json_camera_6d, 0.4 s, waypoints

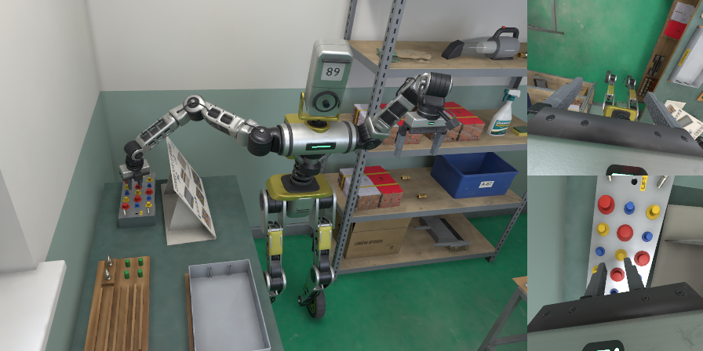R -543 41 1671, -22 66 72, 83 -26 50, 32. L 453 -71 1177, -7 83 56, -97 6 -21, 110. Base. Camera 1109, 7 -83 -56
{"right": {"position": [-0.543, 0.041, 1.671], "rotation": [-0.519, -0.703, 0.486, 0.826, -0.265, 0.498], "gripper": 0.032}, "left": {"position": [0.453, -0.071, 1.177], "rotation": [0.212, 0.556, -0.804, -0.975, 0.064, -0.213], "gripper": 0.110}, "base": [0.000, 0.000, 0.000]}

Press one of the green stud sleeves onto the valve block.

{"right": {"position": [-0.522, 0.119, 1.568], "rotation": [-0.809, -0.528, 0.256, 0.521, -0.445, 0.728], "gripper": 0.032}, "left": {"position": [0.453, -0.071, 1.177], "rotation": [0.212, 0.556, -0.804, -0.975, 0.063, -0.214], "gripper": 0.110}, "base": [0.000, 0.000, 0.000]}
